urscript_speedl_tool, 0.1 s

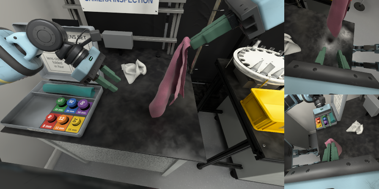R 124 127 264, -69 71 16, 21 -1 98, 2. L -94 286 290, 66 75 -6, -10 1 -99, 36. Base. Head 8 50. Camera 457, 0 77 64, 100 0 0

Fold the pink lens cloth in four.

speedl(in_tool([0.000, 0.000, 0.000, 0.00, 0.00, 0.00]), a=5) # right
rq_move(255) # right
speedl(in_tool([0.000, 0.000, 0.000, 0.00, 0.00, 0.00]), a=5) # left
rq_move(172) # left
set_base([0.000, 0.000, 0.00])
set_head([0.00, 0.00])
